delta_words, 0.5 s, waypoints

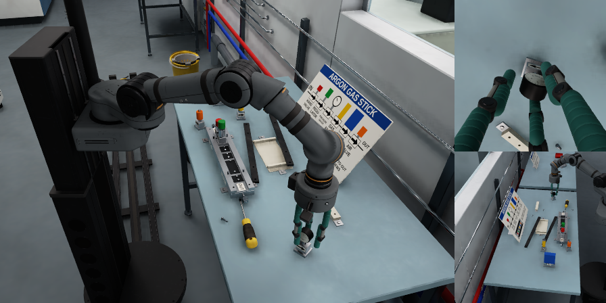R 215 785 684, 0 100 -1, -95 0 -31, 44. Base. Camera 846, 0 59 81, 100 0 0

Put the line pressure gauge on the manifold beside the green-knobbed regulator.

R right 0 tipaway 0 close 44 B500500500
